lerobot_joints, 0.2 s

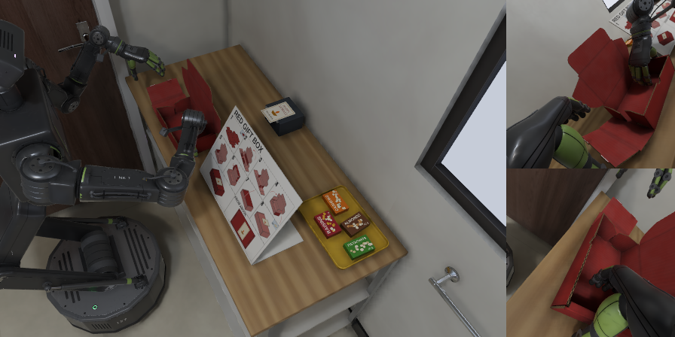R joints 73 21 -86 82 85 -58 -30, 492 7 25, 6 -15 -99, 7 99 -14, 84, tips 14 -3 125, 21 95 126, 4 98 126, -12 97 121, -28 97 106. L joints 12 30 24 121 62 -91 -22, 441 314 148, 26 -15 -95, -82 49 -30, 96, tips 16 12 123, 21 -104 125, 4 -102 126, -13 -103 122, -29 -99 105. Torso joints 394. Base. Camera 234 -984 1188, 29 54 -79, 90 -44 3
{"right_j1.pos": 72.8, "right_j2.pos": 21.1, "right_j3.pos": -86.3, "right_j4.pos": 82.1, "right_j5.pos": 84.7, "right_j6.pos": -57.8, "right_j7.pos": -29.5, "right_grip.pos": 88, "right_thumb_x.pos": 14.4, "right_thumb_y.pos": -3.0, "right_thumb_z.pos": 124.7, "right_index_x.pos": 20.7, "right_index_y.pos": 94.6, "right_index_z.pos": 126.1, "right_middle_x.pos": 3.6, "right_middle_y.pos": 98.1, "right_middle_z.pos": 125.6, "right_ring_x.pos": -12.2, "right_ring_y.pos": 97.1, "right_ring_z.pos": 121.5, "right_little_x.pos": -28.2, "right_little_y.pos": 97.4, "right_little_z.pos": 106.0, "left_j1.pos": 11.7, "left_j2.pos": 29.7, "left_j3.pos": 23.5, "left_j4.pos": 121.3, "left_j5.pos": 61.8, "left_j6.pos": -90.8, "left_j7.pos": -21.5, "left_grip.pos": 100, "left_thumb_x.pos": 16.3, "left_thumb_y.pos": 11.8, "left_thumb_z.pos": 123.1, "left_index_x.pos": 20.7, "left_index_y.pos": -104.4, "left_index_z.pos": 124.6, "left_middle_x.pos": 4.2, "left_middle_y.pos": -101.6, "left_middle_z.pos": 125.8, "left_ring_x.pos": -13.0, "left_ring_y.pos": -102.7, "left_ring_z.pos": 122.4, "left_little_x.pos": -28.7, "left_little_y.pos": -99.0, "left_little_z.pos": 104.9, "t1.pos": 393.5, "forward.pos": 0.0, "left.pos": 0.0, "turn_left.pos": 0.0}

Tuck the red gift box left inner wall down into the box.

{"right_j1.pos": 72.7, "right_j2.pos": 20.5, "right_j3.pos": -87.3, "right_j4.pos": 81.4, "right_j5.pos": 84.1, "right_j6.pos": -58.5, "right_j7.pos": -29.2, "right_grip.pos": 88, "right_thumb_x.pos": 14.5, "right_thumb_y.pos": -3.0, "right_thumb_z.pos": 124.7, "right_index_x.pos": 22.2, "right_index_y.pos": 95.4, "right_index_z.pos": 126.1, "right_middle_x.pos": 3.4, "right_middle_y.pos": 97.3, "right_middle_z.pos": 125.8, "right_ring_x.pos": -12.2, "right_ring_y.pos": 97.3, "right_ring_z.pos": 121.5, "right_little_x.pos": -28.2, "right_little_y.pos": 97.6, "right_little_z.pos": 106.1, "left_j1.pos": 10.7, "left_j2.pos": 28.9, "left_j3.pos": 24.4, "left_j4.pos": 121.6, "left_j5.pos": 61.4, "left_j6.pos": -89.8, "left_j7.pos": -21.7, "left_grip.pos": 100, "left_thumb_x.pos": 15.1, "left_thumb_y.pos": 4.6, "left_thumb_z.pos": 123.4, "left_index_x.pos": 20.7, "left_index_y.pos": -98.3, "left_index_z.pos": 124.8, "left_middle_x.pos": 4.2, "left_middle_y.pos": -99.0, "left_middle_z.pos": 125.4, "left_ring_x.pos": -12.7, "left_ring_y.pos": -100.4, "left_ring_z.pos": 121.4, "left_little_x.pos": -27.6, "left_little_y.pos": -97.9, "left_little_z.pos": 105.3, "t1.pos": 393.3, "forward.pos": 0.0, "left.pos": 0.0, "turn_left.pos": 0.0}
